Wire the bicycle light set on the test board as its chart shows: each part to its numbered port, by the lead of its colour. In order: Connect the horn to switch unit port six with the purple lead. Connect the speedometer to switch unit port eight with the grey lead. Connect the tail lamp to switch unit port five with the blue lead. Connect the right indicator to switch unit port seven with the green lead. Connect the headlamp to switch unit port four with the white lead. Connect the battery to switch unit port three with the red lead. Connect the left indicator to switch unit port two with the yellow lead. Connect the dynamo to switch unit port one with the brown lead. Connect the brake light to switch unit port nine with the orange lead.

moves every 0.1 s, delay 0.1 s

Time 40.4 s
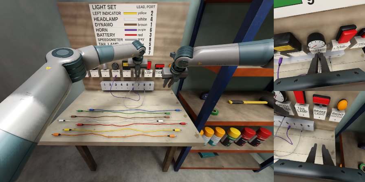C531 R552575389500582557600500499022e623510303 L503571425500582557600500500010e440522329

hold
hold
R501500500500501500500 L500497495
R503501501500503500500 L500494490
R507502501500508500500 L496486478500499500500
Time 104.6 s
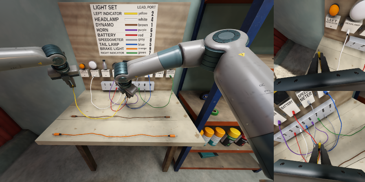C531 R485588380499582557578536450011e567510325 L391574389474583550589500546010e361518285

R430486515508475508500 L500485533501526500500
R430486512508475508500e480516507 L501486534501526500500
R431489514508475508500e479519508 L502491543501525500500
R434495518507476508500 L503496552501523500500
R444508528506479507500 L502501551501517500500
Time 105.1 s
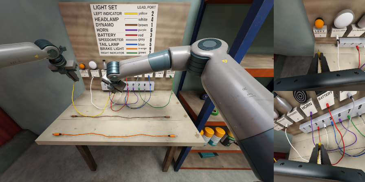C531 R458584387472575560586548482011e559515328 L391569404494583556599500512010e361522287

R458521539505484505500 L503504543501511501500
R475533548504490504500 L502504527
R488537554 L502501513
R497534554
R501527549501499501500 L501498500501500500500
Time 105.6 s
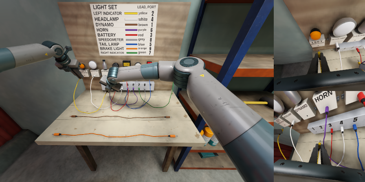C531 R444593403457570557585553499011e551530332 L391571418500582557600500499010e368524297

R502517536
R502510522
hold
hold
hold
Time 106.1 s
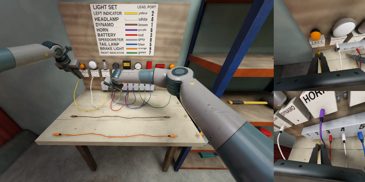C531 R444599415457570557585553500011e547540334 L391571418500582557600500499010e368525297

hold
R501499502 L501499503
R501499506 L501499506e509499509
R501499510 L502499511
R501499513 L501498514
R502498514 L502498514
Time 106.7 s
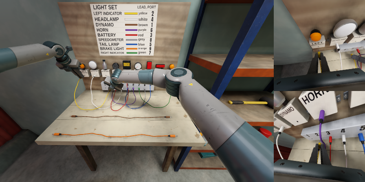C531 R444599417457570557585553500011e545541334 L391571420500582557600500499010e369524299

R502498513 L501498513
R501498509 L501498509
L501498505
hold
R501499503
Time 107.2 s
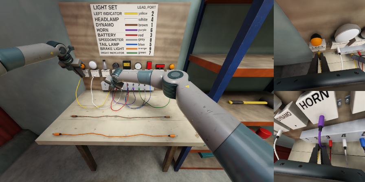C531 R444599421457570557585553500011e543544334 L391571424501582557600500499010e373525303

hold
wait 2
R502499504 L501498504
R502499508 L501498507
R502499510 L501498510
R502499512 L501498511
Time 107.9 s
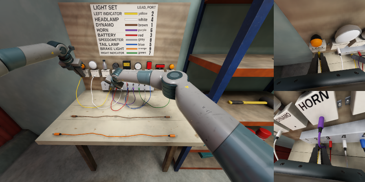C531 R444599422457570557585553500011e542544334 L391571425501583556600500499010e374525304

R502499512 L501499511
hold
hold
L501499506
hold
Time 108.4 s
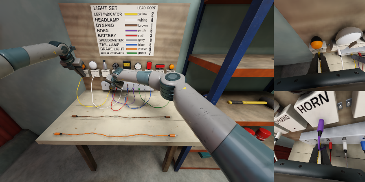C530 R444599424456571556585553499011e540546335 L391571427501583556600500499010e376525307

hold
R501499504 L501499503
R501499501 L501499500
R501499499 L501499498
R502499498 L501499497
R502499498
R502499498
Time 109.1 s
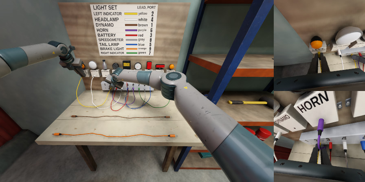C531 R444599423456570557585553500011e541545334 L391571426500582557600500500010e375525305

hold
hold
hold
R502499498500500500512 L501498498500500500512
hold
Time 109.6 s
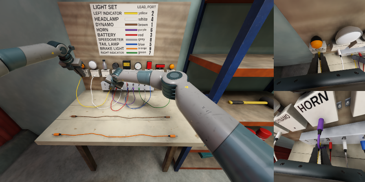C531 R444599423457569557585553500011e542544334 L391570426500582558600500500010e374525303

L501498498
hold
R501497495 L501497496
R500493490 L501493490
R501485478 L501486477500499500500
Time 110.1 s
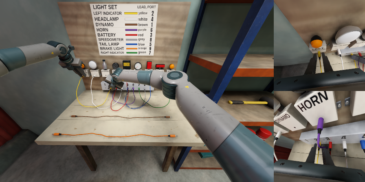C531 R444599422457570557585553500023e542544334 L391570425500582557600500500022e374525303

R500475462 L500477460500496500500
R501465448e520460495 L498475450500491500500e477483467
R501461440 L496480448500485500500
R507461438499502499500 L495492454500480500500
R518465440497506498500 L494504465499476500500
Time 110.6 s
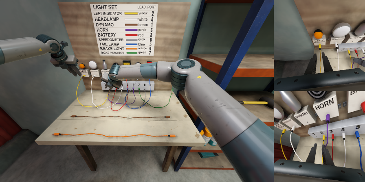C531 R444588406457569558585553500023e549532333 L390563410494582558599500510022e366520293

R533474450496512497500 L494512473499475500500
R549486465494517495500 L495515476499474500500
R560498479493521494500 L496516475500474500500
R567507490493523493500e517482493 L497516474500474500500
R570512495493524492500e515486494 L498517472500474500500
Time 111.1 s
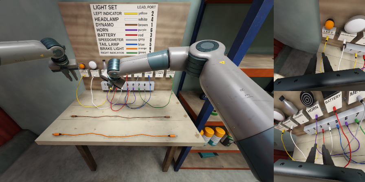C531 R459581391471574561585549481023e558517328 L388568399475582552590500543022e365517289

R571513496493525492500e514489495 L499517470500474500500
R572514494492525492500e514492496 L500516467500473500500
R571513491492525493500e515492496 L502516465499473500500
R571512487492525493500e514494497 L504516464499474500500
R570511484492525493500e514494497 L506517462499474501500
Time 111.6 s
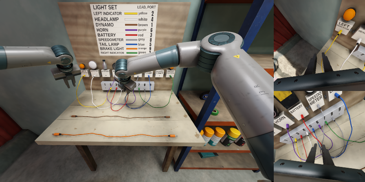C531 R486587389498581558578537450023e566511326 L387575387459582540569499572022e366515290

R569509481492525492500 L508517460500474501500
R567508479493525492500 L510517459500474500500e513495511
R565507475493525492500 L512518458500473500500
R563506472492525492500 L514521457499473500500
R562504470492525492500 L516526456499473500500
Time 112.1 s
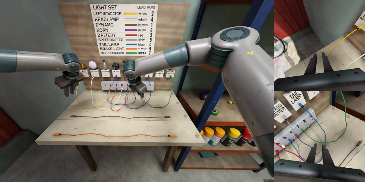C531 R512591382524585546560525424023e572508324 L391583372447582523539499592022e370513293

R560503467492525493500 L519531455499474500500
R557502465492525493500 L520534457500476500500
R555502462492525493500e512496496 L519535461500478500500
R552505460492525492500 L515530471500483500500
R549510459492525492500 L510522482
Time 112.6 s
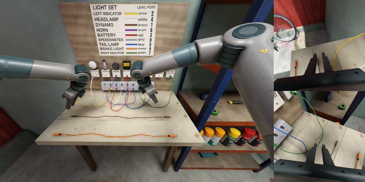C531 R534592369544586526533512406023e579507322 L398596356443582505507499600022e374516299

R545514459493525492500 L505513490
R540517460493523493500
R531517467494519495500
R521515477496513496500
R511512486
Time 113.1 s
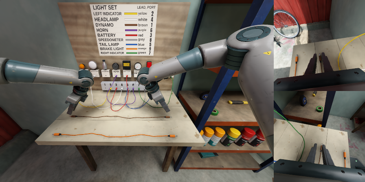C531 R550598354556583503504502400023e584508322 L399601353443582501501500600022e375518301

hold
hold
hold
hold
hold
R500505499 L502505500500499500500
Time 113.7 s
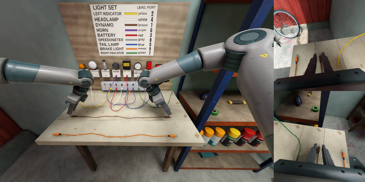C531 R552601352558582500500500400023e584510323 L399601353443582501501500600022e375518301

R498511499500501500500 L504511500
R497519498500502500500 L505518500e508507510
R497523498 L505522499500499500500
R498522498e493513508 L504521499
R499518498500501501500 L503517499500499500500
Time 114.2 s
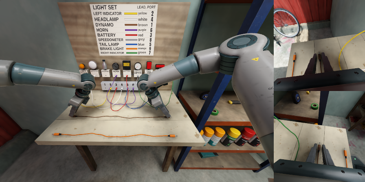C531 R551606352558582499498500400023e583513324 L400606353443582500500500600022e376520303

R500511499 L501511498
hold
hold
R501500499500500500477 L501499499500500500477
hold
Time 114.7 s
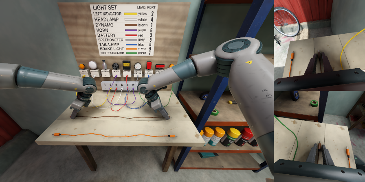C531 R550610352557582498497500400023e582515326 L400611353443582499499500600022e377522305

hold
hold
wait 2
R499494499 L501492499
R498486499 L502483499
R494470501501499501500 L505464500500501500500
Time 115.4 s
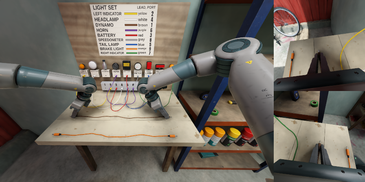C531 R550610352557582498497500400010e582515326 L401610353443582499499500600010e377522305

R491457505501497501500 L507447503500503500500
R486452516503492503500 L507434510500509500500
R482456527505487505500 L507431517500515500500e506469486
R479469538507482506500e497486493 L505442524500520501500
R477482543508479507500 L505457527500523501500
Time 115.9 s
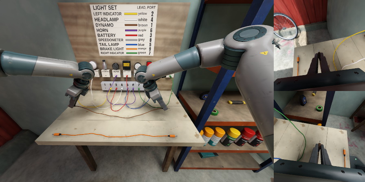C531 R545595358554584506506503400010e582508322 L403589357444582505509500600010e377513301

R475492545509477508500 L505474529500525501500
R472496545510477509500 L505486529501526500500
R470496543510477509500 L507494529501527500500
R468495541510477509500 L508497527501527500500
R465494539510476509500 L511498526501527500500
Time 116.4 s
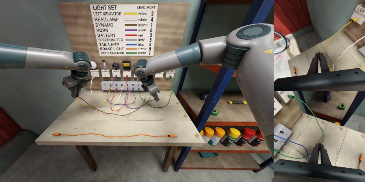C531 R534591375539587530534517408010e582507322 L405580368448582524542500591010e376510297

R463493537510476509500 L513499525500526500500
R461491534510476509500 L515499523500526500500
R460489531510477510500e505507502 L517499522501526500500
R458486528509477510500 L519498520501526500500e493505496
R456485525509476510500 L521498518501526500500
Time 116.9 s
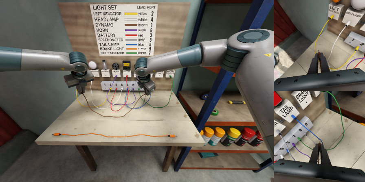C531 R519589389516585550558533426010e584510323 L410580378460582541572500570010e373512296

R455483521509476509500 L522498516500526500500
R454482518510476509500 L523498514500527500500
R454481515510477509500 L525498512500527500500
R453479512510477509500 L526499509501527500500
R453478508509477509500 L527499507501526500500
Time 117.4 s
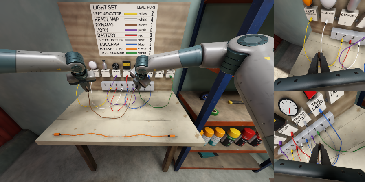C531 R501582397489579561573548452010e586513324 L418580384477582552592501540010e370514294

R453477504509476510500 L528501508501526499500
R454475501509476510500e505512504 L527509515500525499500e499511505
R455474498509477510500 L526519524500523500500
R458474495509478509500 L520530535500518500500
R462476493508480508500 L514536545
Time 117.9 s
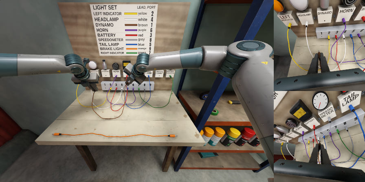C531 R482573399460568561577561482010e588517325 L428584391496582557600500507010e368518295

R473481493506485506500 L507539553501506500500
R483488494504490504500 L504536557
L502527550
R498497498 L502517540e523515525
L501508524e516508516
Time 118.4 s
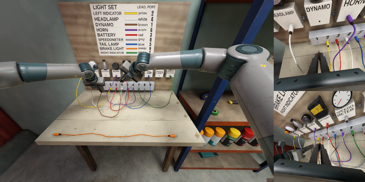C531 R473568397446561558575567499010e589519326 L431598410500582557600500499010e376527306

L501502512e510503509
hold
hold
hold
hold
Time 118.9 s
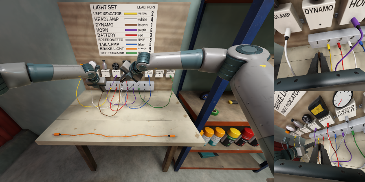C531 R473567397446561557575567500010e589519326 L431599415500582557600500499010e380529310

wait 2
L500499502
L500499506
L501499511
L501499514
L501499515
